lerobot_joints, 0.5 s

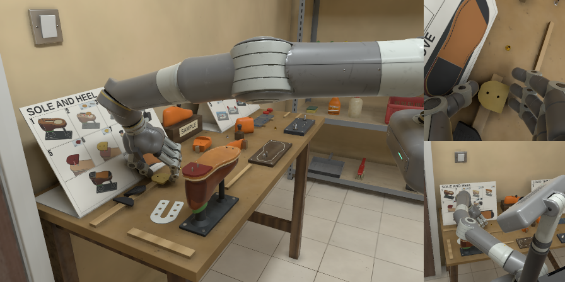R joints -29 87 -69 57 22 86 129, 746 -89 34, -12 -44 -89, -97 -12 19, 54, tips 0 -40 176, 30 38 178, 0 38 178, -30 38 178. Torso joints 780. Base. Camera 327 727 471, 28 -89 -36, -96 -29 -2
{"j1.pos": -29.2, "j2.pos": 86.5, "j3.pos": -69.0, "j4.pos": 56.6, "j5.pos": 22.2, "j6.pos": 85.6, "j7.pos": 128.8, "grip.pos": 36, "thumb_x.pos": 0.0, "thumb_y.pos": -40.1, "thumb_z.pos": 175.9, "index_x.pos": 30.3, "index_y.pos": 37.9, "index_z.pos": 177.9, "middle_x.pos": 0.0, "middle_y.pos": 37.6, "middle_z.pos": 178.4, "ring_x.pos": -30.3, "ring_y.pos": 37.6, "ring_z.pos": 178.0, "t1.pos": 779.7, "forward.pos": 0.0, "left.pos": 0.0, "turn_left.pos": 0.0}

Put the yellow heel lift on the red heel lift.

{"j1.pos": -29.2, "j2.pos": 86.6, "j3.pos": -68.9, "j4.pos": 56.6, "j5.pos": 22.5, "j6.pos": 85.3, "j7.pos": 129.0, "grip.pos": 27, "thumb_x.pos": 0.0, "thumb_y.pos": -32.8, "thumb_z.pos": 175.5, "index_x.pos": 30.3, "index_y.pos": 29.9, "index_z.pos": 177.9, "middle_x.pos": 0.0, "middle_y.pos": 31.1, "middle_z.pos": 177.3, "ring_x.pos": -30.3, "ring_y.pos": 29.6, "ring_z.pos": 177.8, "t1.pos": 779.6, "forward.pos": 0.2, "left.pos": 0.0, "turn_left.pos": 0.0}
